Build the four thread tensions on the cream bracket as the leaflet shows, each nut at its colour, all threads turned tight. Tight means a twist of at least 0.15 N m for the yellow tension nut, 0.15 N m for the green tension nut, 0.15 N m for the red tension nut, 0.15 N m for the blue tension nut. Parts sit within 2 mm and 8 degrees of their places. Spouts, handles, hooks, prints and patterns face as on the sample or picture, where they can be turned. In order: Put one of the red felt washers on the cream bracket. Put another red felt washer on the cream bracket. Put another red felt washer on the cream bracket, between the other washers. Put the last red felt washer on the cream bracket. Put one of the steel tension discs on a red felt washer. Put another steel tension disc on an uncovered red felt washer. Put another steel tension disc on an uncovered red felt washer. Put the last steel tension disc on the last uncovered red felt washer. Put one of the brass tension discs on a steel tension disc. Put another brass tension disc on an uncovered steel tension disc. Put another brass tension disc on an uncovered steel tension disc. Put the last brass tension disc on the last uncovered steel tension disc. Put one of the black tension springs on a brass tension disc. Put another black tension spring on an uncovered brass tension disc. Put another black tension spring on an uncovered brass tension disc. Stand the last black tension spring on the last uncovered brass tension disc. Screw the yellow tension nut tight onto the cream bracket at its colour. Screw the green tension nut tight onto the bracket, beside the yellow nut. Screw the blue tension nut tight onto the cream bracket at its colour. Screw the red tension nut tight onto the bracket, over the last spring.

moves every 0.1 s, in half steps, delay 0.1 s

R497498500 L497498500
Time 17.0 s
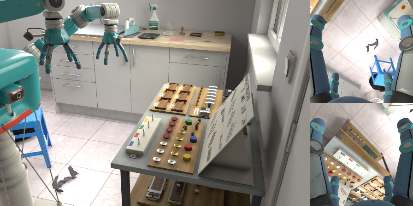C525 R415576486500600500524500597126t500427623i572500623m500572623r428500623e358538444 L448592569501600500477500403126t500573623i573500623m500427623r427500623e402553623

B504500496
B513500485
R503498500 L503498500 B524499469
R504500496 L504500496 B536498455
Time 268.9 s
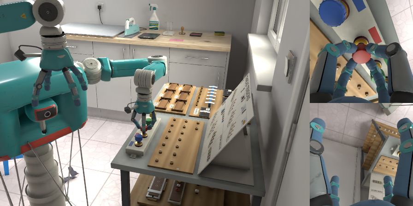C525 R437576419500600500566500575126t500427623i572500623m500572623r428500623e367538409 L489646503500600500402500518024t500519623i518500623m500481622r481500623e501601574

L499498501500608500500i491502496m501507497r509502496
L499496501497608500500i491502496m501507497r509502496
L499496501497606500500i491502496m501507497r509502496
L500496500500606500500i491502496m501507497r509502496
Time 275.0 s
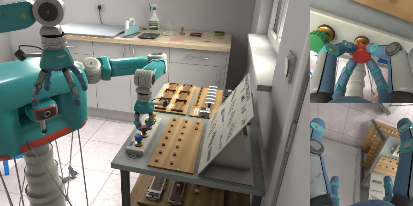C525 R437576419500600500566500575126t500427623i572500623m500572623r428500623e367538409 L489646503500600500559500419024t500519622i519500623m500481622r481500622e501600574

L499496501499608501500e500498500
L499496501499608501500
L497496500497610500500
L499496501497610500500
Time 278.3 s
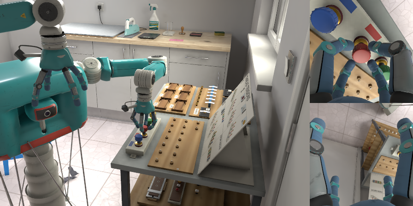C525 R437576419500600500566500575126t500427623i572500623m500572623r428500623e367538408 L489646503500600500400500500035t500524622i525500623m500476623r476500623e501602573

L499496501500392500500
L499498501503392500500e500488500
L499498501503392500500
L500498500501390499500
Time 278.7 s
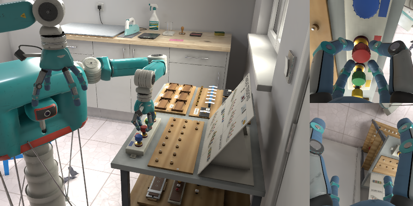C525 R437576419500600500566500575126t500427623i572500623m500572623r428500623e367538408 L489646503500600500431500427036t500525623i525500623m500476623r475500623e501600574

L497498500501390499500
L497498500500392500500
L499498501500392500500
L499498501503390500500
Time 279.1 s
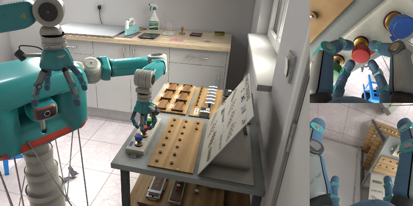C525 R437576419500600500566500575126t500427623i572500623m500572623r428500623e367538408 L489646503500600500507500400036t500525623i525500623m500476623r475500623e501600574

L499498501503390500500
L500496500501392499500
L499496501501392499500
L499498501500392500500
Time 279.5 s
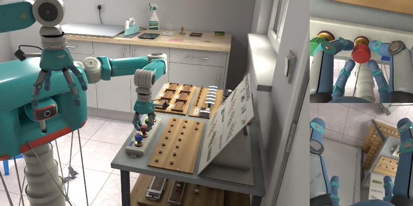C525 R437576419500600500566500575126t500427623i572500623m500572623r428500623e367538408 L489646503500600500578500437036t500525623i525500623m500476623r475500623e501599574

L499498501500392500500e499490501
L499498501503390500500
L500496500503390500500
L500496500501392499500
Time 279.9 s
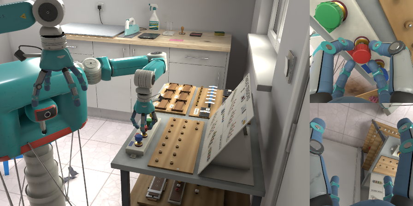C525 R437576419500600500566500575126t500427623i572500623m500572623r428500623e367539409 L489646503500600500599500514036t500525623i525500623m500476623r475500623e501598574

L499498501501392499500
L499498501500390500500
L499498501500398500500
L497498500501438501500
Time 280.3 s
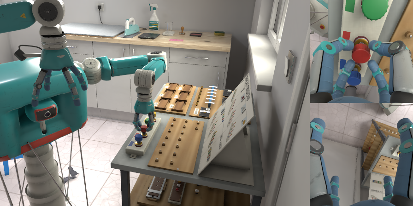C525 R437576419500600500566500575126t500427623i572500623m500572623r428500623e367539409 L489646503500600500559500581036t500525623i525500623m500476623r475500623e501597574

L497498500500478500500
hold
L499496501500500500500
L500496500t500496500i496500500m500503500r503500500
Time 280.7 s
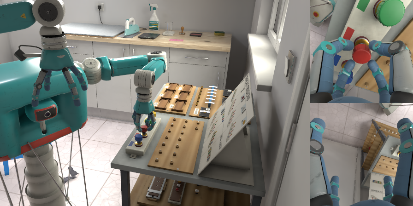C525 R437576419500600500566500575126t500427623i572500623m500572623r428500623e367539409 L489646503500600500551500586036t500525623i525500623m500476623r475500623e501597574

Lt500495500m500504500r504500500
Lt500495500i496500500
Lt500496500i495500500m500504500r504500500
L499498501500508500500t500499499m500504500r504500500
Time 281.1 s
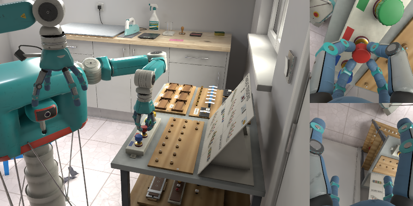C525 R437576419500600500566500575126t500427623i572500623m500572623r428500623e367539409 L489646503500600500551500586027t500520624i521500623m500479623r479500623e501597574

L499498501500546500500t500498499i498500500m500501500r501500500
L499498501499586499500t500494497i494500497m500506497r505500497
L499498501497604500500t500493497i492500496m500507496r507500496e499496499
L499496501499608501500m500508497r507500497
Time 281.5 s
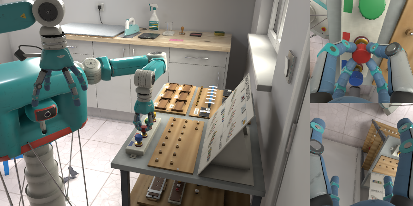C525 R437576419500600500566500575126t500427623i572500623m500572623r428500623e367538409 L489647503500600500588500548025t500519623i519500623m500481622r480500622e501598574

L500496500499610499500
L499496501499610499500t500495499i495500498m500505498r505500499
L499496501497608500500
L499496501499608501500m500506498r505500498
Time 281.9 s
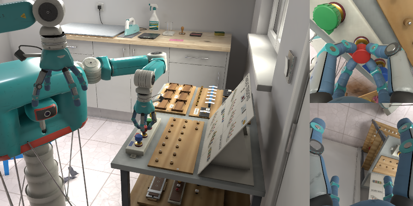C525 R437576419500600500566500575126t500427623i572500623m500572623r428500623e367538408 L489647503500600500595500469025t500519623i519500623m500481623r480500623e501598574

L499496501500608500500t500495498
L497496500499610499500
L497496500497610500500
L499496501499610501500
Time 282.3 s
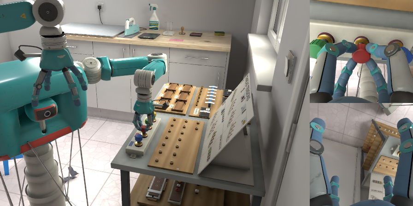C525 R437576419500600500566500575126t500427623i572500623m500572623r428500623e367538408 L489647503500600500542500409025t500519623i519500623m500481623r481500622e501600574

L499496501499608501500
L499496501497608500500e499496499
L499496501497610500500
L499496501499610499500
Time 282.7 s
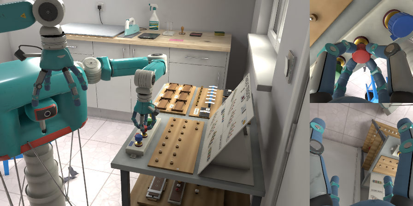C525 R437576419500600500566500575126t500427623i572500623m500572623r428500623e367538408 L489647503500600500462500408025t500519623i519500623m500481623r480500622e501600574

L499496501500608500500
L499496501499608501500
L499496501499608501500
L499496501497610500500
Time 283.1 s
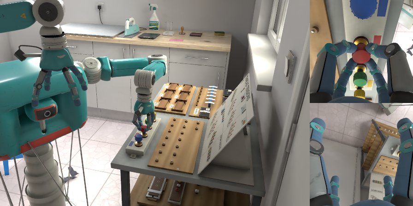C525 R437576419500600500566500575126t500427623i572500623m500572623r428500623e367538408 L489647503500600500407500464025t500519623i519500623m500481623r481500622e501602573

L499496501497610500500
L499496501497608500500
L499496501499608499500
L499496501499610499500e500496497
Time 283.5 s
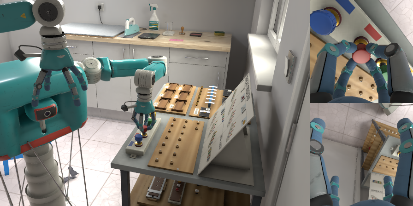C525 R437576419500600500566500575126t500427623i572500623m500572623r428500623e367538408 L489647503500600500410500544025t500519623i519500623m500481623r481500622e501603574

L500496500500610500500
L500496500499608501500
L499496501497608500500
L499496501499602499500
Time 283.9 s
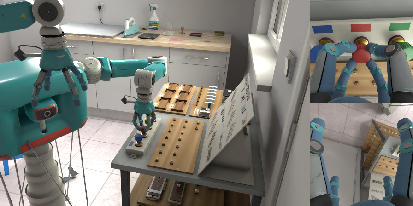C525 R437576419500600500566500575126t500427623i572500623m500572623r428500623e367538408 L489647503500600500471500596025t500519623i519500623m500481623r481500622e501603574

L499496501500564500500
L500496500500522500500
hold
L499496501500500500500
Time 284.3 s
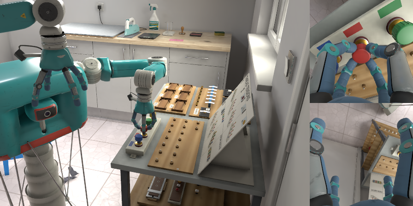C525 R437576419500600500566500575126t500427623i572500623m500572623r428500623e367538408 L489647503500600500499500600025t500519623i519500623m500481623r481500622e501604573

Lt500496499i496500499m500505498r504500499
Lt500499499i499500499m500502499r501500499
L499496501500492500500t500501500i501500500m500499500r499500500
L499496501500456500500t500502500i502500500m500498500r498500500
L499496501501416499500t500503500i503500500m500497500r497500500
L497496500501396499500t500504500i504500500m500496500r496500500
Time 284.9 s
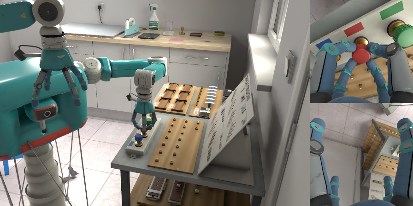C525 R437576419500600500566500575126t500427623i572500623m500572623r428500623e367538408 L489646503500600500476500597028t500521623i521500623m500479623r479500622e501603573

L499498499500392500500t500504500i503500500m500497500r498500500
L500498500501390501500r498500500
L500498503503390500500m500499500
L499498501501392499500i501500500m500499500r499500501e500492503
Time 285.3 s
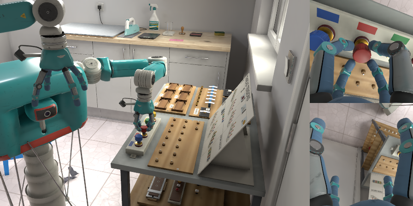C525 R437576419500600500566500575126t500427623i572500623m500572623r428500623e367538408 L489646503500600500413500549035t500525624i524500623m500476623r476500622e501603573

L497498500500392500500
L499496501500390500500
L499496501503390500500
L499498501503392500500
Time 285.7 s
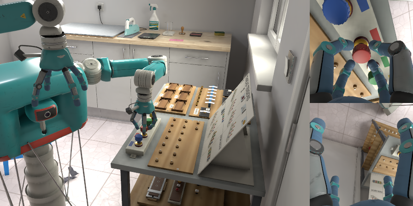C525 R437576419500600500566500575126t500427623i572500623m500572623r428500623e367539409 L489646503500600500405500470036t500525623i525500623m500475623r475500623e501602573

L499498501500392500500
L499496501501392499500
L499496501501392499500e500492500
L499498499501390499500
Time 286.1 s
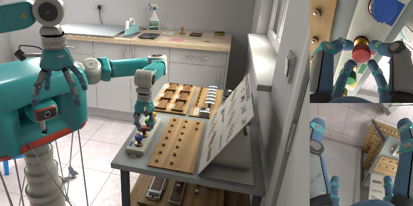C525 R437576419500600500566500575126t500427623i572500623m500572623r428500623e367539409 L489646503500600500456500410036t500525623i525500623m500475623r475500623e501600574

L499498501500390500500
L499496501500392500500
L499498501503392500500
L500498500503390500500
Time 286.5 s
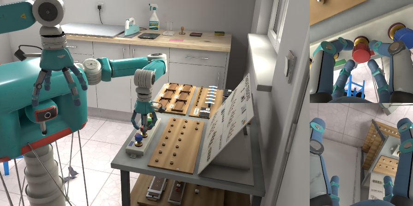C525 R437576419500600500566500575126t500427623i572500623m500572623r428500623e367539409 L489646503500600500536500407036t500525623i525500623m500475623r475500623e501600574

L500498500500390500500
L499496501500392500500
L497496503503392500500e500492500
Re499494499 L499498501503392500500
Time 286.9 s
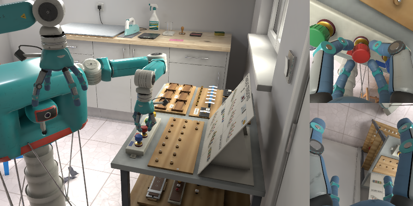C525 R437576419500600500566500575126t500427623i572500623m500572623r428500623e367539409 L489646503500600500593500463036t500525623i525500623m500475623r475500623e501599574

L499498499501392499500
L499498501501390499500
L499498501501390501500
L500496500500392500500
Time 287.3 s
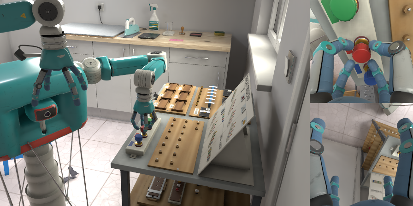C525 R437576419500600500566500575126t500427623i572500623m500572623r428500623e367539409 L489647503500600500590500543036t500525623i525500623m500475623r475500623e501597574

L499498501501400499500
L497498500501436499500
hold
hold
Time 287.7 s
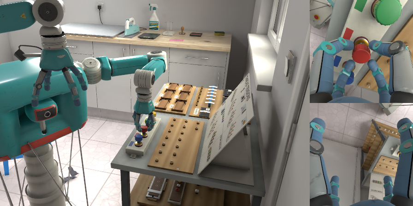C525 R437576419500600500566500575126t500427623i572500623m500572623r428500623e367539409 L489647503500600500551500586036t500525623i525500623m500475623r475500623e501597574

hold
Lt500494500i495500500m500505500r506500500
hold
Lt500494500m500505500r506500500
L499496501499506501500t500496500i495500500m500505500
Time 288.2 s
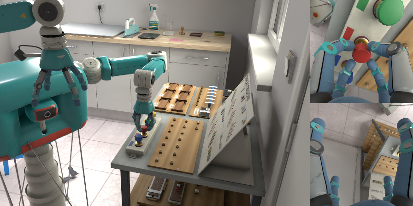C525 R437576419500600500566500575126t500427623i572500623m500572623r428500623e367539409 L489647503500600500552500586029t500521624i522500623m500479623r480500624e501597574

L499496501499544501500t500496498i496500498m500504498r505500497
L499498501500586500500t500495497i494500497m500506497r508500496
L499498501500606500500i495500497m500505497r507500496
L499496501497608500500
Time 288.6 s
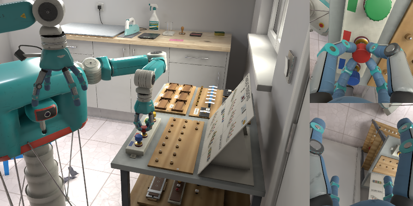C525 R437576419500600500566500575126t500427623i572500623m500572623r428500623e367539409 L489647503500600500583500556025t500519623i519500622m500481623r481500623e501598574

L499496501497608500500
L499496501499610499500e500498500
L499496501499610499500
L499496501499608501500
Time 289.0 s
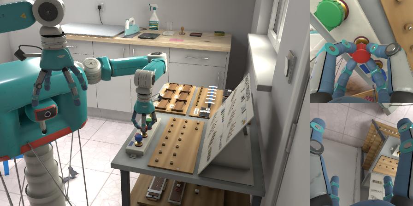C525 R437576419500600500566500575126t500427623i572500623m500572623r428500623e367538409 L489647503500600500598500478025t500519623i519500622m500481622r481500623e501598574

L499496501499608501500
L499496501497610500500
L499496501499610499500
L499496501499610499500
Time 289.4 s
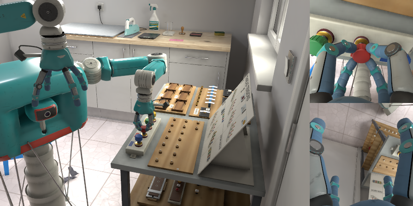C525 R437576419500600500566500575126t500427623i572500623m500572623r428500623e367538409 L489647503500600500550500414025t500519623i519500622m500481622r481500623e501600574

L499496501497608500500
L499496501499608501500e500498500
L499496501499610501500
L499496501497610500500
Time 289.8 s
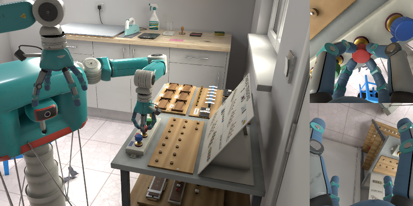C525 R437576419500600500567500575126t500427623i572500623m500572623r428500623e367539409 L489647503500600500471500404025t500519623i519500622m500481622r481500623e501600574

L499496501497608500500
L499496501499608499500
L500494500499610499500
L500494500500610500500
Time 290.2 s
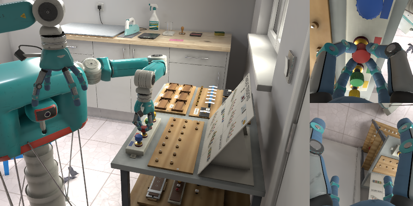C525 R437576419500600500566500575126t500427623i572500623m500572623r428500623e367539409 L489647503500600500410500456025t500519623i519500622m500481622r481500623e501602574

L499496501499608501500
L499496501497608500500e499498501
L499494501497610500500
L499494501500610500500
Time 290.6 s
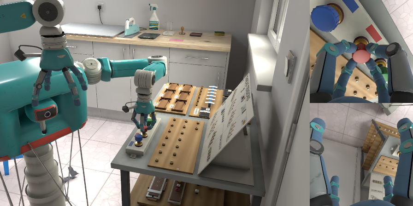C525 R437576419500600500566500575126t500427623i572500623m500572623r428500623e367539409 L489647503500600500406500535025t500519623i520500622m500481622r481500623e501602574

L499496499500608500500
L497496500497608500500
L499494501497610500500
L499496501500602500500
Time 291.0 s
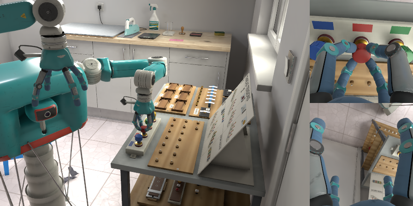C525 R437576419500600500566500575126t500427623i572500623m500572623r428500623e367539409 L489647503500600500462500592025t500519623i520500622m500481622r481500623e501604574

L497496500500564500500
hold
hold
L499494501500500500500
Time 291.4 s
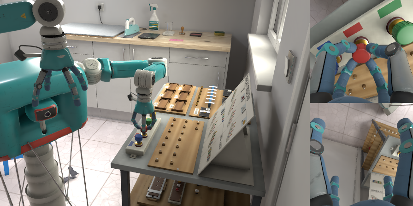C525 R437576419500600500566500575126t500427623i572500623m500572623r428500623e367539409 L489647503500600500500500600025t500519623i520500622m500481622r481500623e501604573

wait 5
L499492501
hold
hold
Lt500497499i497500499m499504499r505500499
L497494500500494500500t500499500i499500500m500501500r502500500
L497494500500458500500t500501500i501500500m500499500r499500500e500492503
L499494501500418500500t500502500i502500500m500498500r498500500
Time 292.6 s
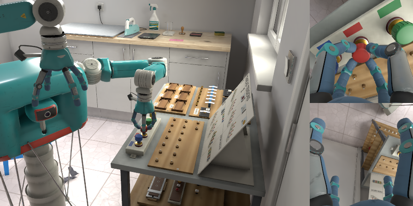C525 R437576419500600500566500575126t500427623i572500623m500572623r428500623e367539409 L489646503500600500494500600026t500520623i520500623m500480623r480500623e501603573

L499496501501400499500t500503499i503500499m500496499r497500499
L499498501503396500500i503500500m500497500
L499498501503394500500t500503500r497500500
L499498501501394499500m500498501
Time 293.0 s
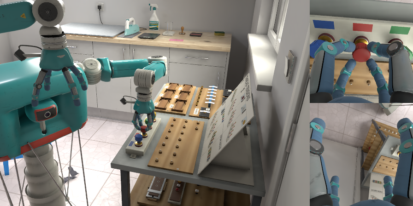C525 R437576419500600500566500575126t500427623i572500623m500572623r428500623e367539409 L489646503500600500428500569032t500523622i523500622m500477622r478500623e501602573

L499498501500396500500i501500501r498500501
L499498501500396500500t500501500r498500500
L499498501503394500500i501500500
L499498501501394499500i501500500r499500500e499490501
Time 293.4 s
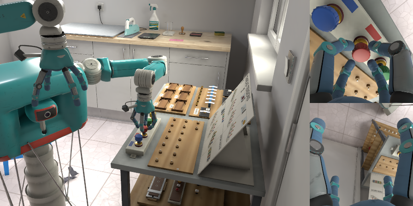C525 R437576419500600500566500575126t500427623i572500623m500572623r428500623e367539409 L489646503500600500400500497035t500524623i524500623m500476623r476500623e501602573

L499498501500396500500
L499496501500396500500
L499498501503396500500
L499498499503396500500
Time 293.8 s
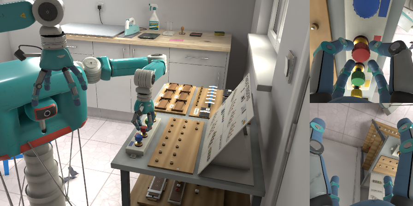C525 R437576419500600500566500575126t500427623i572500623m500572623r428500623e367538408 L489646503500600500432500427035t500525623i525500623m500476623r475500623e501601574

L497498500501394499500
L499496501501394499500
L499496501500396500500
L500498500500396500500
